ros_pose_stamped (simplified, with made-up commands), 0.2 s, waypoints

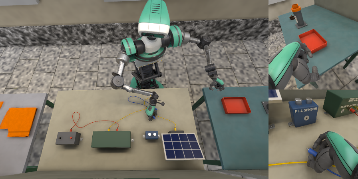R 572 -167 2, 42 21 -88, 43 -90 -1, 9, tips 19 30 112, 17 64 111, 6 43 68, -10 40 60, -21 40 54. L 568 373 161, 41 -23 -88, -50 -87 0, 16, tips 17 -25 106, 17 -69 108, 6 -44 74, -10 -41 66, -22 -39 60. Base. Camera 819 -401 1211, -43 12 -90, 33 94 -3
right_pose: {position: {x: 0.5722, y: -0.1671, z: 0.0017}, orientation: {x: -0.946, y: -0.213, z: -0.237, w: 0.057}}
right_gripper: {position: 0.0091}
right_thumb: {thumb_x: 0.0186, thumb_y: 0.0296, thumb_z: 0.1119}
right_index: {index_x: 0.0175, index_y: 0.0638, index_z: 0.1114}
right_middle: {middle_x: 0.0064, middle_y: 0.0435, middle_z: 0.0681}
right_ring: {ring_x: -0.0096, ring_y: 0.0404, ring_z: 0.0600}
right_little: {little_x: -0.0209, little_y: 0.0399, little_z: 0.0541}
left_pose: {position: {x: 0.5683, y: 0.3725, z: 0.1610}, orientation: {x: 0.938, y: -0.249, z: 0.234, w: 0.060}}
left_gripper: {position: 0.0159}
left_thumb: {thumb_x: 0.0172, thumb_y: -0.0253, thumb_z: 0.1062}
left_index: {index_x: 0.0173, index_y: -0.0687, index_z: 0.1077}
left_middle: {middle_x: 0.0063, middle_y: -0.0437, middle_z: 0.0740}
left_ring: {ring_x: -0.0102, ring_y: -0.0406, ring_z: 0.0663}
left_little: {little_x: -0.0217, little_y: -0.0387, little_z: 0.0598}
base: {forward: 0.0000, left: 0.0000, turn_left: 0.000}

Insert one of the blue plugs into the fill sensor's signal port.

right_pose: {position: {x: 0.5683, y: -0.1620, z: -0.0018}, orientation: {x: -0.951, y: -0.189, z: -0.238, w: 0.052}}
right_gripper: {position: 0.0128}
right_thumb: {thumb_x: 0.0175, thumb_y: 0.0273, thumb_z: 0.1064}
right_index: {index_x: 0.0169, index_y: 0.0666, index_z: 0.1079}
right_middle: {middle_x: 0.0065, middle_y: 0.0435, middle_z: 0.0737}
right_ring: {ring_x: -0.0095, ring_y: 0.0402, ring_z: 0.0657}
right_little: {little_x: -0.0214, little_y: 0.0392, little_z: 0.0591}
left_pose: {position: {x: 0.5684, y: 0.3723, z: 0.1614}, orientation: {x: 0.938, y: -0.249, z: 0.233, w: 0.060}}
left_gripper: {position: 0.0162}
left_thumb: {thumb_x: 0.0172, thumb_y: -0.0243, thumb_z: 0.1064}
left_index: {index_x: 0.0172, index_y: -0.0695, index_z: 0.1075}
left_middle: {middle_x: 0.0063, middle_y: -0.0437, middle_z: 0.0739}
left_ring: {ring_x: -0.0102, ring_y: -0.0407, ring_z: 0.0658}
left_little: {little_x: -0.0214, little_y: -0.0386, little_z: 0.0598}
base: {forward: -0.0001, left: 0.0005, turn_left: 0.001}
